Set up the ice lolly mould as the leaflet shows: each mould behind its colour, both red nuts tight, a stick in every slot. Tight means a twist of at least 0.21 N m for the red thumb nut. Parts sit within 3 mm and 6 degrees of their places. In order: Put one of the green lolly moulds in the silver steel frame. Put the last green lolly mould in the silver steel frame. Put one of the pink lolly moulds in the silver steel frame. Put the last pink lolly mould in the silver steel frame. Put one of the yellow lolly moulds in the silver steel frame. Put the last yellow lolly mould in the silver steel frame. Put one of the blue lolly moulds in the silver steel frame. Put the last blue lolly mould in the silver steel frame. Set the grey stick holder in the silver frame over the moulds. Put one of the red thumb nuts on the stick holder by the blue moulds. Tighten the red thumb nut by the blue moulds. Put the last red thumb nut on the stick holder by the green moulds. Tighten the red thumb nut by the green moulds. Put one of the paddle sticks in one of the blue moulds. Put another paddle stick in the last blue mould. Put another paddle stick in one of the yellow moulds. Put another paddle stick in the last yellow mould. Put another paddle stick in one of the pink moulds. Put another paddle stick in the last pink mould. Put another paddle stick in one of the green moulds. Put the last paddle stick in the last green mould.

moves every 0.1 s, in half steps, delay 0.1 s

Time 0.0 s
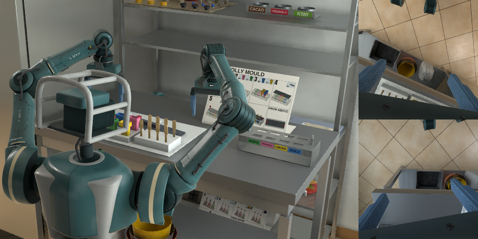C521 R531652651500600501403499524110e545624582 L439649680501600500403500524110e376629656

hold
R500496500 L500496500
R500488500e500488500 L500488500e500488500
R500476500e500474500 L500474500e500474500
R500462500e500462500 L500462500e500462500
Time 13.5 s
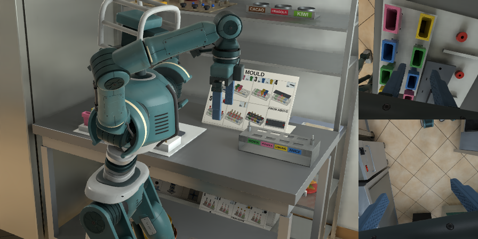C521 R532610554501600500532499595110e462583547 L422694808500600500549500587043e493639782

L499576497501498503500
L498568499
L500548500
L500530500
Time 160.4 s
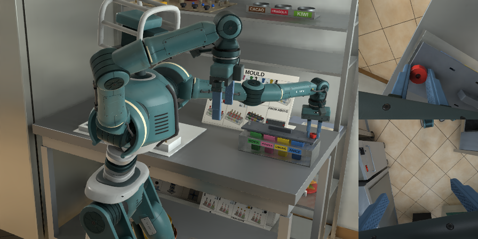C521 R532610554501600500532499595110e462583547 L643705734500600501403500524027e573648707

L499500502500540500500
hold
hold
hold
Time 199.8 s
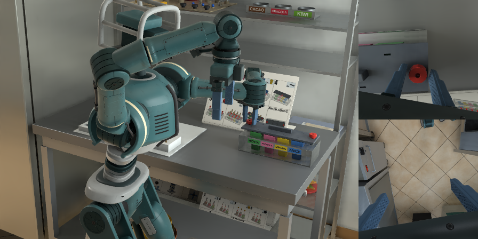C521 R532610554501600500532499595110e462583547 L581703768499600501424499565039e572643694

L500500500500468500500
hold
hold
L500500500500502500500
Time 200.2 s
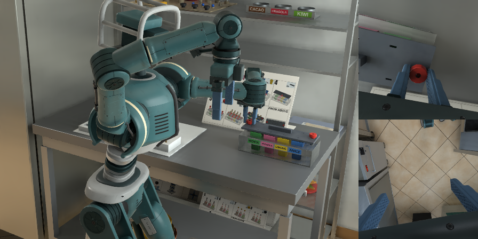C521 R532610554501600500532499595110e462583547 L581704768499600501412499548029e572643694

hold
hold
L500500500500546500500
L500500500500590500500e500506500
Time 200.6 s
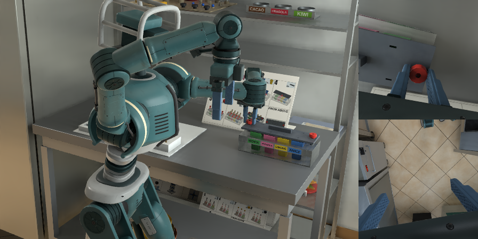C521 R532610554501600500532499595110e462583547 L581704768499600501414499551028e572643694

L500500500500610500500
L500500500500610500500
L500500500500610500500
L500500500500610500500
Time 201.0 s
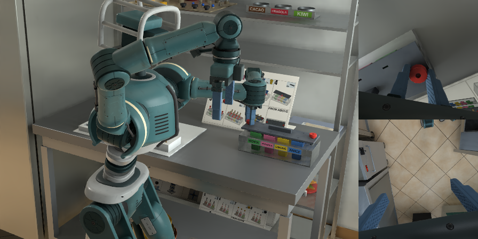C521 R532610554501600500532499595110e463583547 L581704768499600501484499599028e572644693

L500500500500612500500
L500500500500612500500
L499500502500612500500e499510497
L499500502500610500500
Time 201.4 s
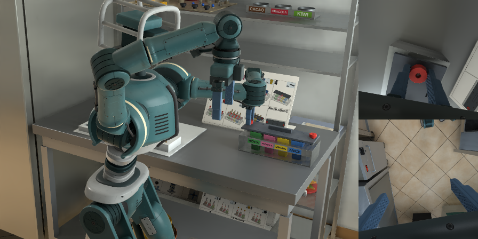C521 R532610554501600500532499595110e463583547 L581704768499600501552500585028e572644693

L499500502500610500500
L499500502500612500500
L500500500500610500500
L500500500500610500500
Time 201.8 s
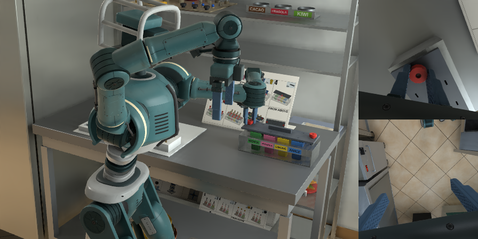C521 R532611554501600500532499595110e462582547 L581704768499600501598501522028e572646693

L499500502500612500500
L499500502500612500500
L499500502500610500500
L500500500500610500500
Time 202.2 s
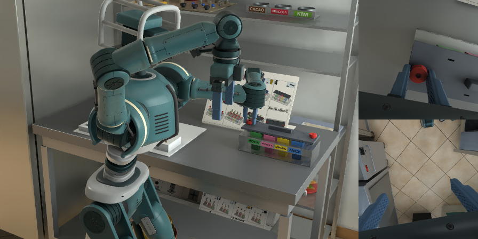C521 R532610554501600500532499595110e462582547 L581704768499600501583501445028e572646693

L502500501500612500500
L502500501500612500500
L502500501500612500500
L500500500500610500500
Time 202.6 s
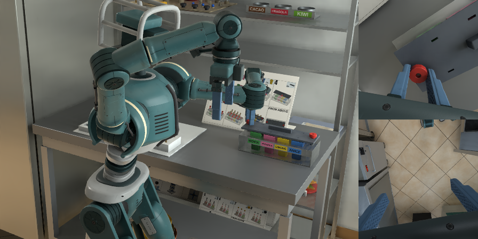C521 R532610554501600500532499595110e462582547 L581704768499600501518501402028e572647693

L500500500500612500500
L500500500500612500500
L500500500500612500500e499514502
L500500500500608500500
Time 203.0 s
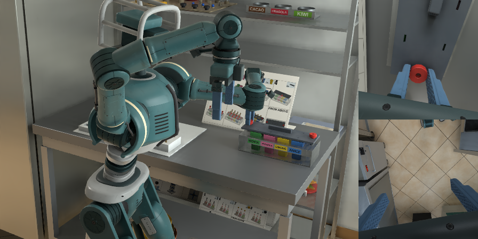C521 R532610554501600500532499595110e462582547 L581704768499600501442500419028e572648693

L500500500500588500500
L500500500500564500514
L500500500500536500510
hold
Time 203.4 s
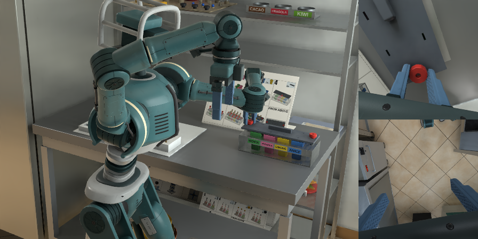C521 R532610554501600500532499595110e462583547 L581704768499600501406500465038e572651693

hold
L500500500500492500500
L500500500500454500500
L500500500498412499500
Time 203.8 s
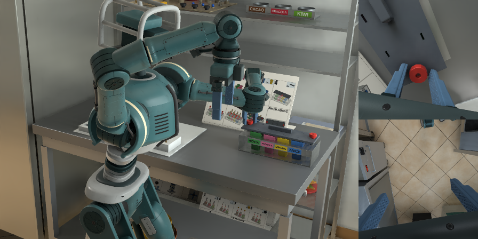C521 R532610554501600500532499595110e462583547 L581704768499600501408500461038e572651693

L500500500498392499500
L500500500500388500500
L500500500500386500500
L500500500500386500500
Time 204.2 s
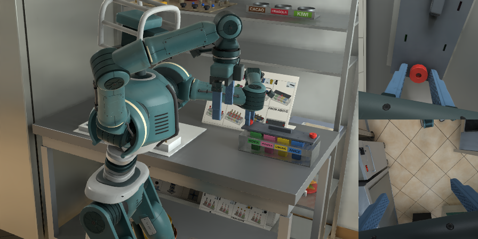C521 R532610554501600500532499595110e462583547 L581704768500600501461500408038e572649694

L500500500500388500500
L500500500499388502500
L500500500499388502500
L500500500500386500500
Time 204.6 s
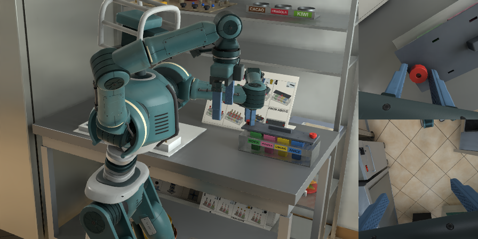C521 R532610554501600500532499595110e462583547 L581704768499600500541501409038e572647694

L500500500500388500500
L500500500500388500500
L500500500500388500500
L500500500500386500500
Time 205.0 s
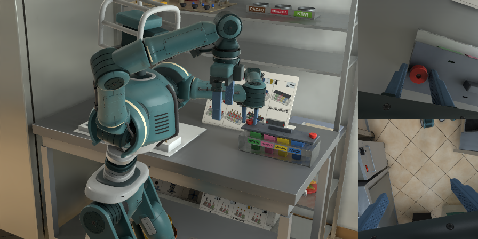C521 R532610554501600500532499595110e462583547 L581704768500600501594500467038e572646694

L500500500499388502500
L500500500499386502500
L500500500500388500500
L500500500500388500500
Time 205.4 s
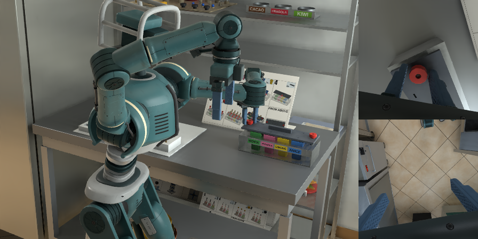C521 R532610554501600500532499595110e462583547 L581704768500600500584500555038e572644694

L500500500500386500500
L500500500500386500500e500502500
L500500500500388500500
L500500500499392502500
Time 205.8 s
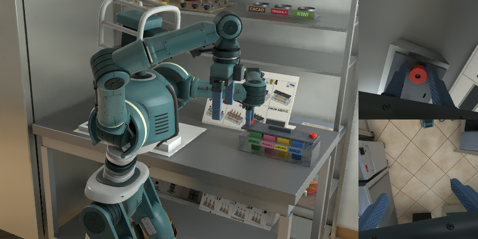C521 R532610554501600500532499595110e462583547 L581704768500600501527499596038e572644694

L500498500499410502500
L500500500500434500479
L500500500500466500500
L500500500500492500500
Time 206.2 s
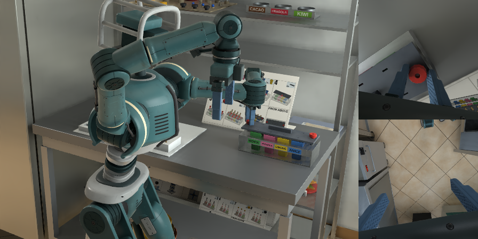C521 R532610554501600500532499595110e463583547 L581704768499600501470499595029e572644694

hold
hold
L500500500500544500500
L500500500500590500500
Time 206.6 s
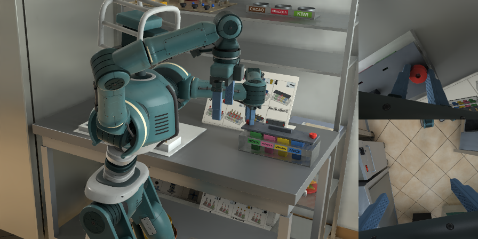C521 R532610554501600500532499595110e463583547 L581704768499600501472499596027e572644694

L500500500500610500500
L500500500500612500500
L500500500500612500500
L500500500500612500500e499510497
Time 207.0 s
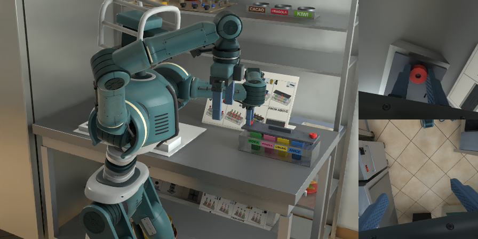C521 R532610554501600500532499595110e463583547 L581704768499600501548500588027e572644694

L500500500500610500500
L500500500500610500500
L500500500500612500500
L500500500500612500500
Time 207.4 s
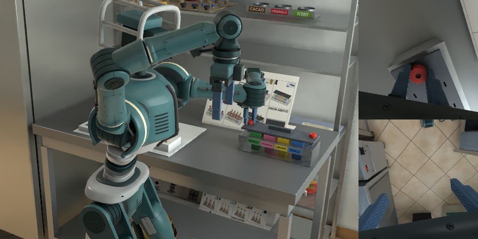C521 R532610554501600500532499595110e462583547 L581704768499600501596501527027e572646693

L500500500500612500500
L500500500500612500500
L500500500498612499500
L500500500498612499500
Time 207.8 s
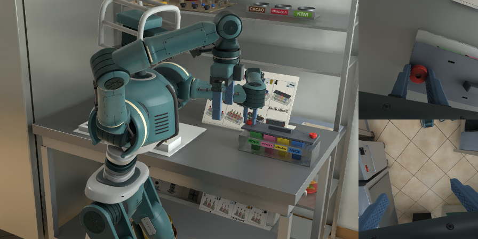C521 R532610554501600500532499595110e462583547 L581704768499600501586501449027e572646693

L500500500500610500500
L500500500500606500500
L500500500500584500500
L500500500500556500500
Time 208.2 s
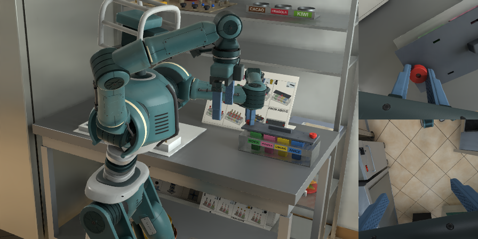C521 R532610554501600500532499595110e462583547 L581704768499600501526501404027e572647693

L500500500500528500500
hold
hold
L500500500500532500500
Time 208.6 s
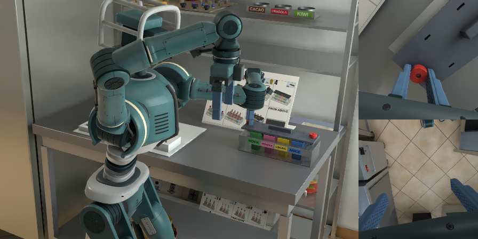C521 R532610554501600500532499595110e462583547 L581704768499600501508501400027e572648693

L500500500500560500500
L500500500498548499500
L500500500498520499500
hold
